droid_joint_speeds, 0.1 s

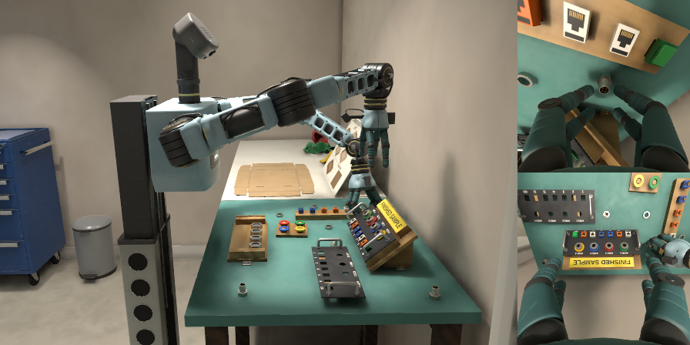R joints 111 11 -99 56 110 -97 -46, 565 -70 277, 0 0 -100, 0 100 0, 112, tips 19 -66 131, 19 66 131, -19 66 131, -19 -66 131. L joints 99 23 -128 67 -53 49 45, 592 116 41, 9 -30 -95, 96 29 0, 25, tips 19 21 131, 19 -21 131, -19 -21 131, -19 21 131. Torso joints 721. Base. Camera 283 -1267 561, -3 97 -26, 100 2 -3

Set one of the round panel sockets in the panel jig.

[0.01, 0.00, 0.01, -0.02, 0.01, -0.02, -0.01, 0.00, 0.000, 0.000, 0.000, 0.000, 0.000, 0.000, 0.000, 0.000, 0.000, 0.000, 0.000, 0.000, -0.05, 0.04, 0.10, 0.01, -0.11, 0.04, 0.06, 0.85, 0.000, -0.026, 0.000, 0.000, 0.026, 0.000, 0.000, 0.025, 0.000, 0.000, -0.030, 0.000, -0.009, 0.000, 0.000, 0.00]
